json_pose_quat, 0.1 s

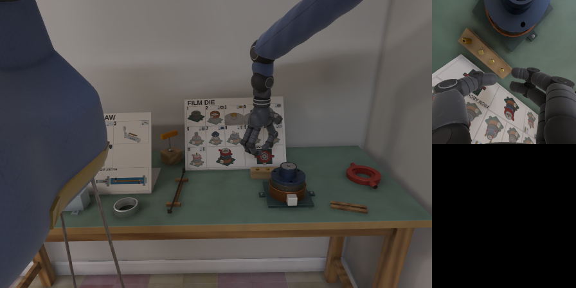R 739 -436 937, -1 0 -100, -74 67 0, 23, tips 0 -24 159, 15 22 160, -15 22 160. Base. Camera -254 -434 1410, 90 15 -41, 15 -99 -4
{"arm": {"position": [0.739, -0.436, 0.937], "rotation": [0.003, 0.404, -0.915, -0.001], "gripper": 0.023, "thumb": [0.000, -0.024, 0.159], "index": [0.015, 0.022, 0.160], "middle": [-0.015, 0.022, 0.160]}, "base": [0.000, 0.000, 0.000]}

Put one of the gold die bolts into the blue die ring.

{"arm": {"position": [0.745, -0.430, 0.932], "rotation": [0.004, 0.427, -0.904, 0.001], "gripper": 0.024}}
